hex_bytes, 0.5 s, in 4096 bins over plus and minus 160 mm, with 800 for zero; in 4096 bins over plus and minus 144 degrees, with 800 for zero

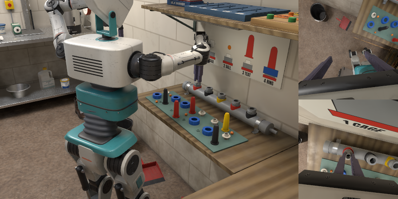R 288 606 1599, 1 100 0, 57 0 -82, 20. L -218 393 1567, 0 100 0, 85 0 -53, 128. Base. Camera 718, 0 42 91, 100 1 0

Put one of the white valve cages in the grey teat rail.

8007FE80C800800807B9B800800800800800800000800800800
